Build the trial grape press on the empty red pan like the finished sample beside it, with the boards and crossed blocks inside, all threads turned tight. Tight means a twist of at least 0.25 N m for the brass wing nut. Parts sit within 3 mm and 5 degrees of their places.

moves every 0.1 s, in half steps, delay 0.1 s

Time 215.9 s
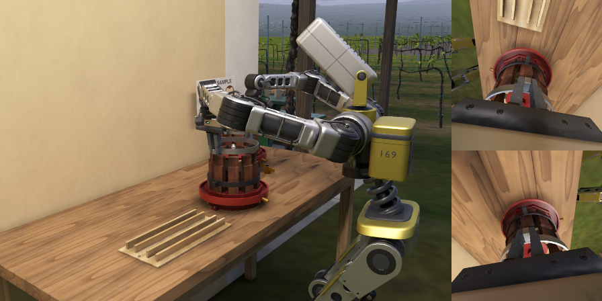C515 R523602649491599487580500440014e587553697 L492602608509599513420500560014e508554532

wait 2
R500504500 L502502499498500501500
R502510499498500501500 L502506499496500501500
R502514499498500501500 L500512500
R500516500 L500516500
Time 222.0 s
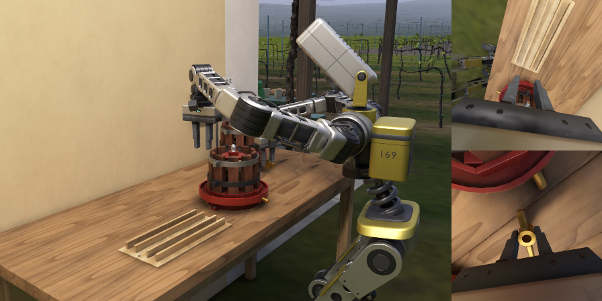C515 R545642709500600500587500550032e616575714 L484588570500600500411500545030e517552509

R466422429500488500500
R464424421500486500500
R463424419500486500500
R462424420500486500500
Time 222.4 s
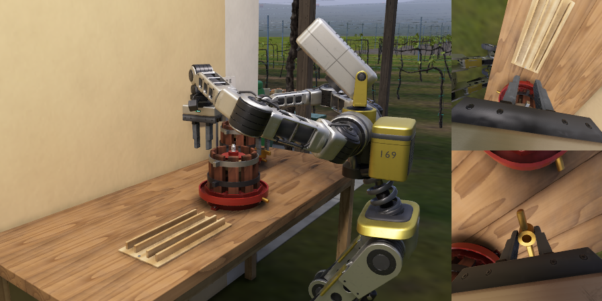C515 R538626694500600500582500558032e608568712 L484588570500600500411500545030e517552509

R461424418500488500500
R461426418500488500500
R460430416500486500500e439460457
R459438410498486501500e440460451
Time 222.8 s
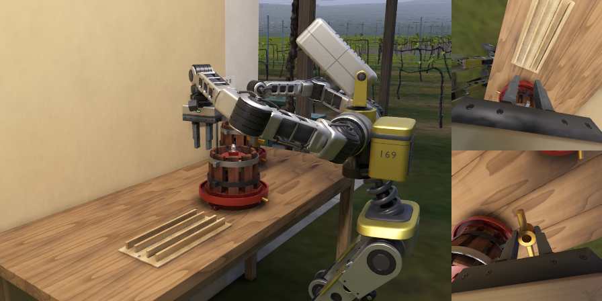C515 R530609676500600500576500565032e595560705 L484588570500600500411500545030e517552509

R458446406498486501500
R455458403500486500500
R454464401501488502500
R455472403501488502500
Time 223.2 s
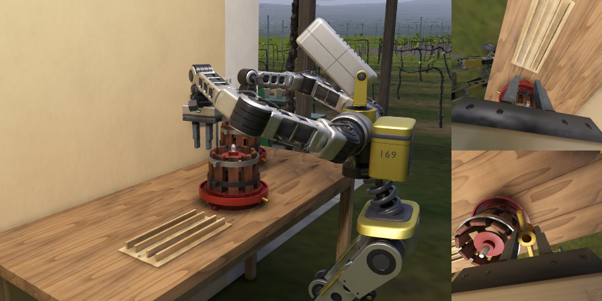C515 R520598655501600500568500573032e581553693 L484588570500600500411500545030e517552509

R459478410500488500500
R464484421500490500500
R471490436501492502500
R479502458499494502500
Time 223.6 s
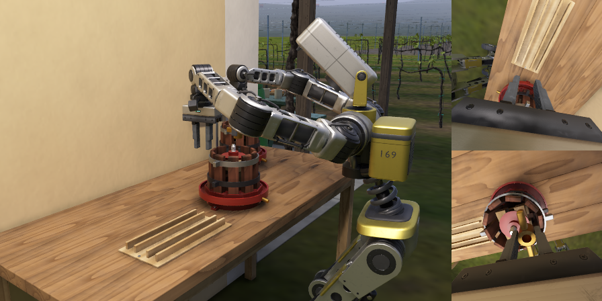C515 R511593636501600500562499579032e569550676 L484588570500600500411500545030e517552509

R489512476
R495514489
R496508495
hold
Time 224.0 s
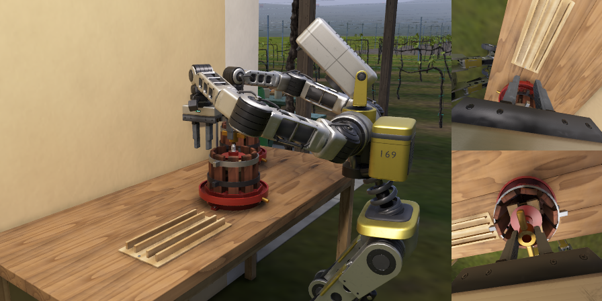C515 R508595629500600500560500580032e566551671 L484588570500600500411500545030e517552509

R500500500
hold
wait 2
R502500499
R502504499
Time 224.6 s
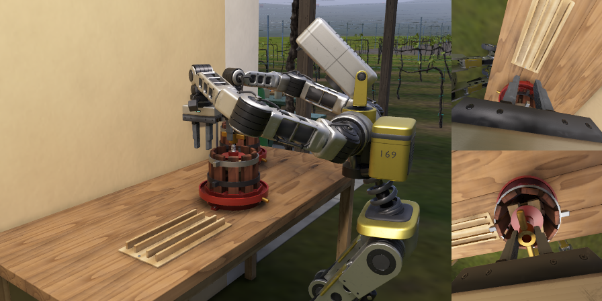C515 R508595629500600500560500580032e565552671 L484588570500600500411500545030e517552508

R500510500
R500514500
R500516500
R500514500
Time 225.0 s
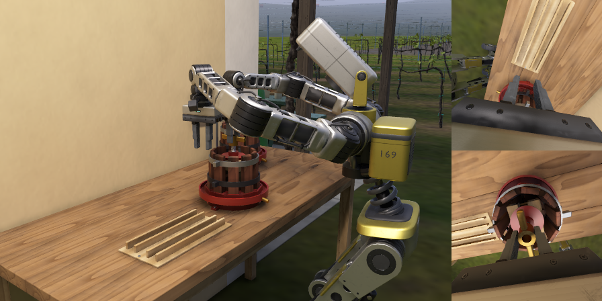C515 R508598629500600500560500580032e565553671 L484588570500600500411500545030e517552508

R500508500
hold
hold
R500500500500542500500e503488497
R500500500500586500500
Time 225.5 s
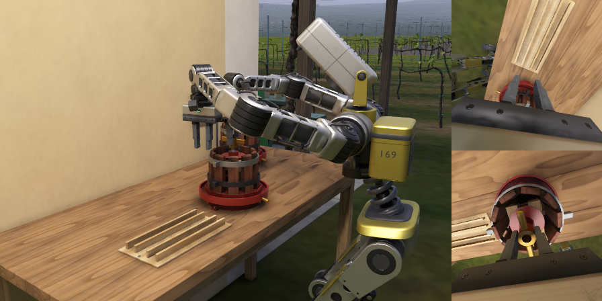C515 R508600629500600500560500580032e565554672 L484588570500600500411500545030e517552508

R500502500500602500500
R500502500499596498540
R500498500499560498540
R500494500500522500540
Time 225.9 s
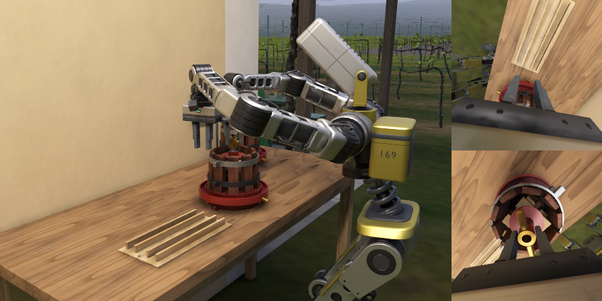C515 R508600629500600500597500524049e566551671 L484588570500600500411500545030e517552509

R502494499500504500538
R505498503
R520500511
R538500522
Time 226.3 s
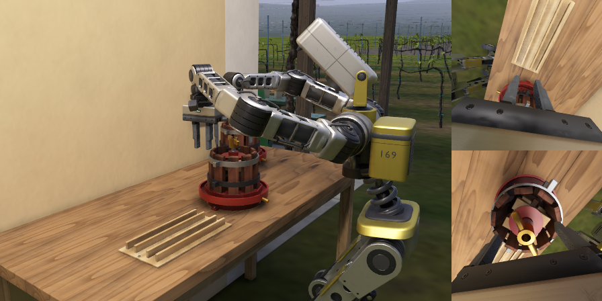C515 R508599629501600500599499514110e566550671 L484588570500600500411500545030e517552509

R540498538
R538500549
R545502541
R555500523
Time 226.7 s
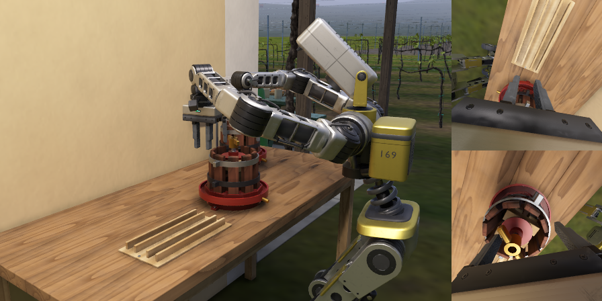C515 R516599636500600500599500515110e572550681 L484588570500600500411500545030e517552509

R558500499e531486528
R554500480500500500500
R542502458
R523500445
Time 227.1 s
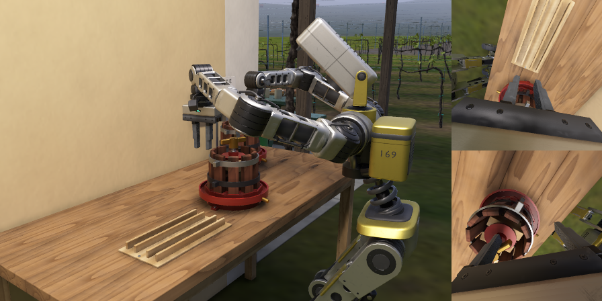C515 R528599637500600500599500515110e579548688 L484588570500600500411500545030e517552509

R499500440
R479500444
R458502458
R445502477
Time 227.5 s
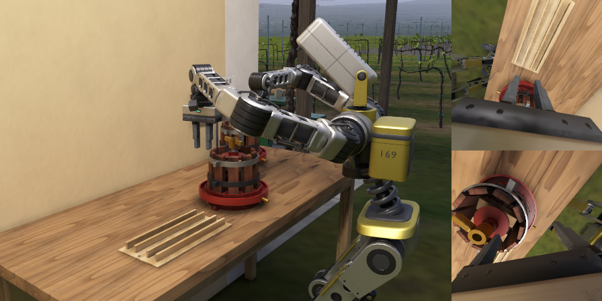C515 R529599625500600500599500514110e574546681 L484588570500600500411500545030e517552509

R442502501
R444502521
R459502544
R477502557
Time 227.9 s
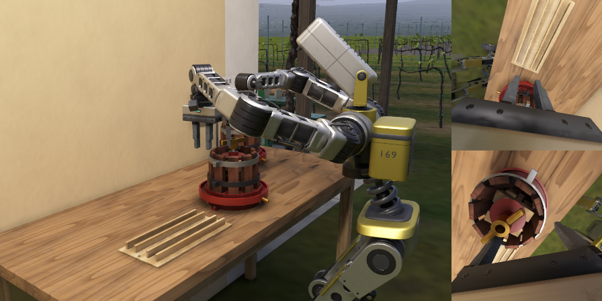C515 R517600624501600500599499515109e569549675 L484588570500600500411500545030e517552508

R500502563
R523502556
R543500539e538492545
R554500521
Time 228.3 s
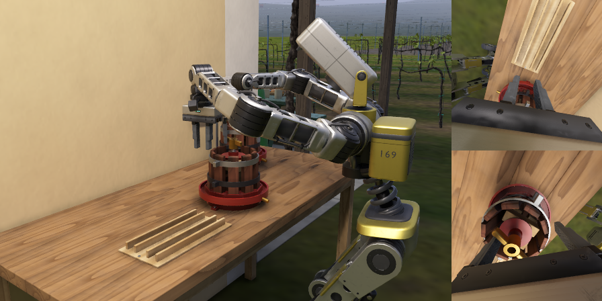C515 R516600636500600500599500515110e573550682 L484588570500600500411500545030e517552508

R558500499
R556500477
R541500456
R523500443
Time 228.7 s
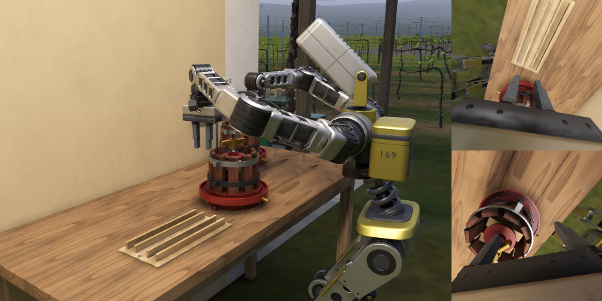C515 R528600637500600500599500515110e579548688 L484588570500600500411500545030e517552509

R499502440
R477502444
R456502459
R447500476
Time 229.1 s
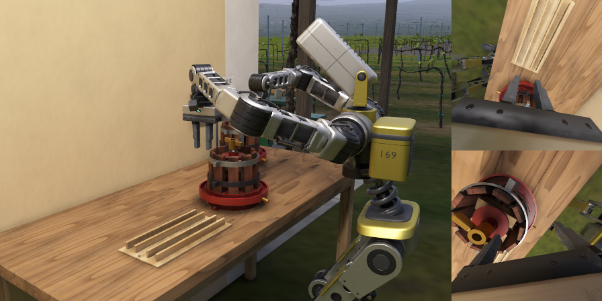C515 R529600625500600500599500515110e574547681 L484588570500600500411500545030e517552509

R464500490
hold
hold
hold
